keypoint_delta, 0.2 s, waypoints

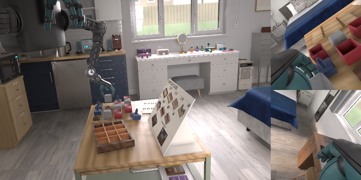R -192 -17 625, 0 100 0, 91 0 -41, 96, tips 15 -12 123, 21 106 124, 4 106 125, -13 107 122. L -253 510 1675, 4 100 -1, -99 4 -13, 52, tips 15 -14 125, 24 -81 126, 6 -81 125, -10 -41 62. Base. Camera 590, -2 28 96, 100 7 0

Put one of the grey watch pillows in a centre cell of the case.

R500500500t500500500 L501450494515500505486501495t501489499i500507499m499506499r500500497 B500500500
